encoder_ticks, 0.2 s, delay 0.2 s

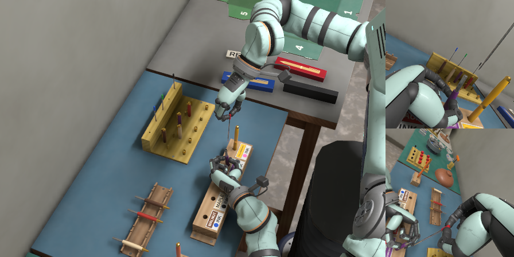R joints 89 42 -43 119 105 -100 71, 428 20 1078, 2 6 -100, 61 79 6, 0, tips 15 30 90, 16 44 92, 6 36 57. L joints 31 52 -49 130 2 -28 145, 422 21 921, 5 -98 -18, -100 -5 1, 0, tips 15 -29 90, 16 -47 92, 5 -37 54. Torso joints 203. Base. Camera 319 777 1999, 15 -60 -78, -97 -24 0
3058,2529,1554,3397,3245,913,2852,0,15,30,90,16,44,92,6,36,57,2400,2643,1490,3528,2066,1733,3702,0,15,-29,90,16,-47,92,5,-37,54,203,0,0,2048

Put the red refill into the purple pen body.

3041,2518,1548,3421,3206,928,2871,0,15,33,89,16,42,91,6,36,57,2415,2653,1473,3538,2087,1699,3696,0,16,-33,89,17,-43,90,5,-37,54,204,0,0,2048
